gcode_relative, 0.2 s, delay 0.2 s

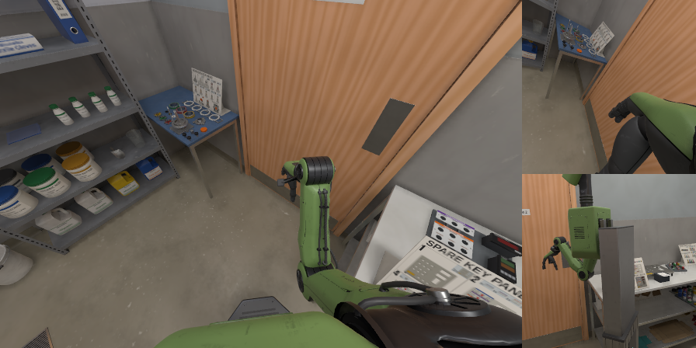R 493 -148 313, 0 0 -100, 100 3 0, 96, tips 15 -12 123, 23 106 124, 6 106 125, -10 40 66. Base. Camera 127 -9 820, 64 -7 -76, -10 -99 0

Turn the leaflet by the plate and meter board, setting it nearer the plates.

M100 (base) 0.0 0.0 -7.3
